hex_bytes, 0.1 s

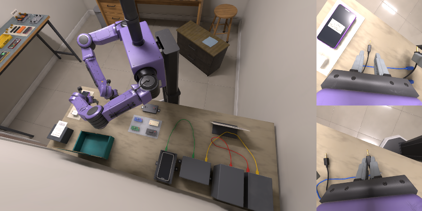R -451 956 583, -11 92 37, 96 0 27, 12. L -614 937 533, -6 91 41, 99 0 15, 32. Base. Camera 1851, -9 89 45, 99 10 0

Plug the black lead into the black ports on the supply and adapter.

800800800800800800FFF7FE7FC803800800800A98800800800
